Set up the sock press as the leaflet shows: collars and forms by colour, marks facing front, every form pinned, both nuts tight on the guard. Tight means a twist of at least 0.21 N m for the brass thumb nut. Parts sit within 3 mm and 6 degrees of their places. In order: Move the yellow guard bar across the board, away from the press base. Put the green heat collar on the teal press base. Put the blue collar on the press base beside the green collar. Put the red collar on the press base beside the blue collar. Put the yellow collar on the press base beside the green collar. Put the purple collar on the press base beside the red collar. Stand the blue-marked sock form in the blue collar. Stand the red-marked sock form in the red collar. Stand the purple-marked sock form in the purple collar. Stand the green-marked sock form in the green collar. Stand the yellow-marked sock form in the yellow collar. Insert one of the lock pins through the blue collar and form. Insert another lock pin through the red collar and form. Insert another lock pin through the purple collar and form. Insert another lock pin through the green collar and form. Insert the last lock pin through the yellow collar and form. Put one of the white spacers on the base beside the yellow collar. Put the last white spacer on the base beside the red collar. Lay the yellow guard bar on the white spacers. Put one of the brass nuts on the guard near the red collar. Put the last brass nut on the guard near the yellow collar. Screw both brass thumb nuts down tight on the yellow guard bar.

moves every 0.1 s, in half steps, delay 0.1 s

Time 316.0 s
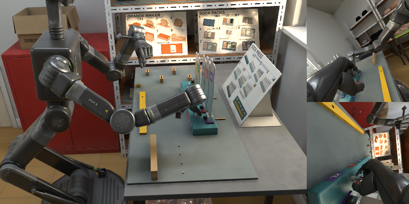C529 R548681556549581531447499585014t515527625i516568626m507544565r490542557l478541552e468658503 L486643611508586450470550581018t515477624i515430625m506457574r490460566l478461560e437677674

R484422498m500500506
R452428496m499500506r500500504l500500503
R417442492m499500502r500500502l500500502
R388450489m500500502r500500502
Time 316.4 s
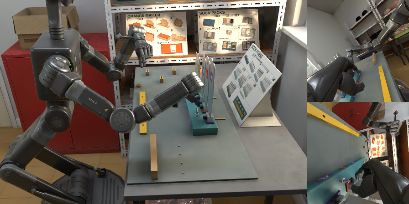C529 R543668555549581531447500585019t515523625i515570626m506544573r490541564l478540557e469655500 L486643611508586450470550581018t515477624i515430625m506457574r490460566l478461560e437677674

R381452487
R383454488m500500502r500500502l501500501
R391458489
R411466492
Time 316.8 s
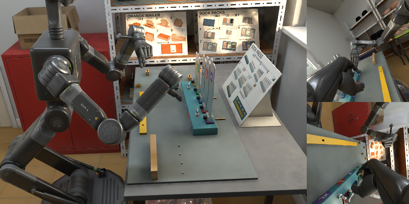C529 R521659553550581531448500585019t515523625i515570626m506544574r490541566l479539559e459660489 L486643611508586450470550581018t515477624i515430625m506457574r490460566l478461560e437677674

R432474493
R462484498
hold
hold
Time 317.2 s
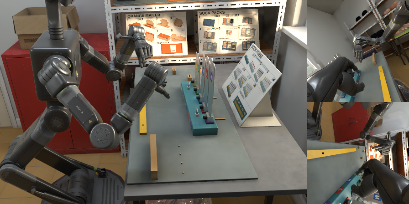C529 R510655552550581531447500585019t515523625i515570626m506544574r490541566l479539559e454661483 L486643611508586450470550581018t515477624i515430625m506457574r490460566l478461560e437677674

hold
hold
B496501497
R497498500 B484506491
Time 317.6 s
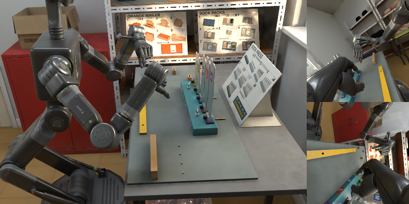C529 R510655552549581531447499585019t515523625i515570626m506544574r490541566l479539559e454661483 L486643611508586450470550581018t515477624i515430625m506457574r490460566l478461560e437677674

B469511482
B459515476
R486490505499500499500 B459515476
B467512481
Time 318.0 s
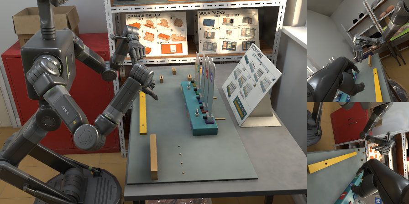C529 R495655549551581529452499588019t515523625i515570626m506544574r490541566l479539559e438661483 L473642609506586449475550582018t515477624i515430625m506457574r490460566l478461560e430677675

R511504500 B483506490
hold
hold
hold
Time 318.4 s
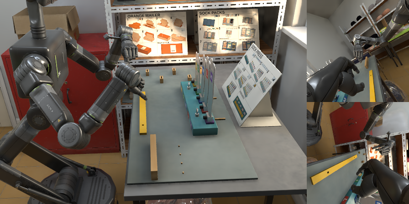C529 R488655548551582527454500589019t515523625i515570626m506544574r490541566l479539559e426661484 L468643609505586449476551583018t515477624i515430625m506457574r490460566l478461560e424677675

hold
hold
hold
hold
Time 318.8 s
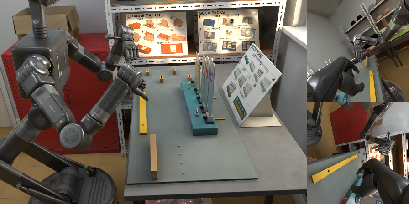C529 R488655548551581527454500589019t515523625i515570626m506544574r490541566l479539559e427661483 L468643609505586449477550583018t515477624i515430625m506457574r490460566l478461560e425677675

hold
hold
hold
hold
R496502501503512503500t500496500i500504500 L501508504503490503500t500505500i500495500
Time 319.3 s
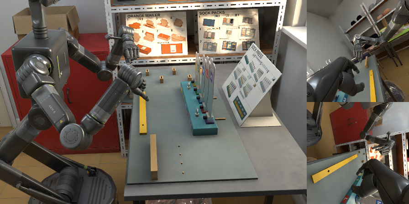C529 R488655548551582527454500589019t515523625i515570626m506544574r490541566l479539559e427661484 L468643609504586449476550583018t515477624i515430625m506457574r490460566l478461560e425677675

R496508501504524507500t500490500i500510500 L507522510507476507500t500511500i500489500
R494516503508540511500t500489500i500511500 L511536514513462510500t500511500i500489500
R496518504510548516500 L512544519514454512500
R496522504511554517500 L515548519515450513500
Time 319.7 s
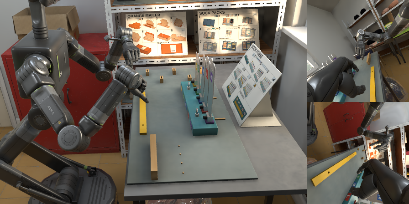C529 R488657548551583522467496594031t515515625i515579626m506544574r490541566l479539559e424662483 L470647610507588453464546581032t515485624i515420625m506457574r490460566l478461560e422678677

R496524504512556519500 L518550519515446516500e473516507
R494524503512558519500 L520550520517444514500e480514500
R496524504511556517500 L520552520517446514500e483512494
R497522503511556517500 L520552520517446514500
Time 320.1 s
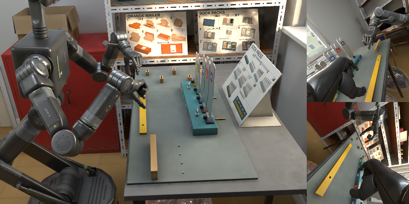C529 R487662548547588511503486599036t515512625i515582626m506544574r490541566l479539559e418667482 L474656614512593466434533567036t515488624i515418625m506457574r490460566l478461560e417680679

R496522504511556517500e480528517 L521552519517446514500
R497522503514558517500e486532522 L521552519517446514500
R497522503511558517500e490532527 L521552519518446516500
R499524501511558517500 L521552519518446516500
